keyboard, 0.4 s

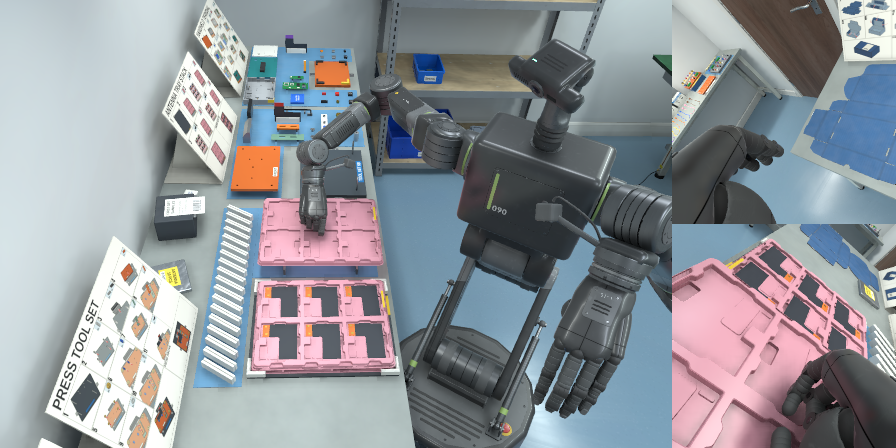R -8 1027 1098, 3 100 -1, 6 -2 -100, 4, tips 18 33 106, 18 60 108, 6 44 63, -10 42 57, -22 41 52. L 317 607 397, 0 100 0, 53 0 85, 96, tips 15 12 123, 21 -106 124, 4 -106 125, -13 -107 122, -28 -104 102. Base. Camera 1095, 3 67 74, 100 -4 0

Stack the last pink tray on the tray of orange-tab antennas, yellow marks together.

R> d4 r1 s99 x4 middle 0 1 -1 little 0 1 -1 L> a1 s1
